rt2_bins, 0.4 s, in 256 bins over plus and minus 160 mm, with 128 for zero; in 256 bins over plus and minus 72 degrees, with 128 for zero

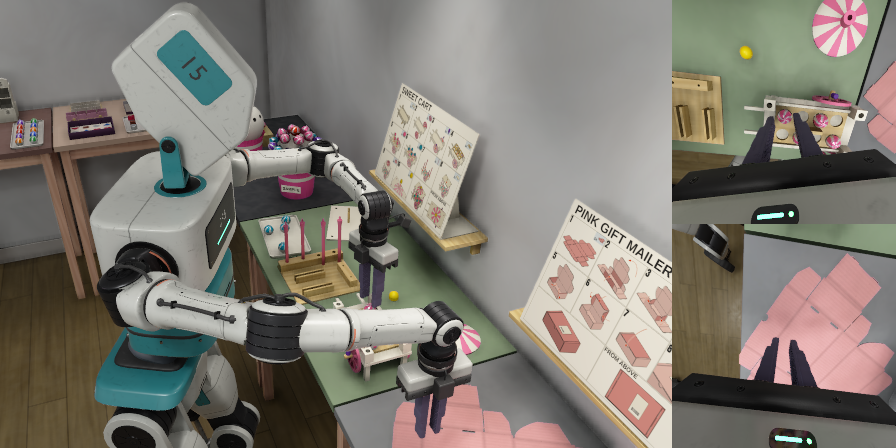R 583 -224 108, 0 0 -100, 89 45 0, 20. L 453 159 114, 0 -1 -100, 67 -74 0, 35. Base. Camera 481 -1050 1054, -8 85 -52, 99 10 1

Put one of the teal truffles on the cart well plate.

0 128 128 128 128 128 128 215 114 162 185 129 128 133 180 128 128 128
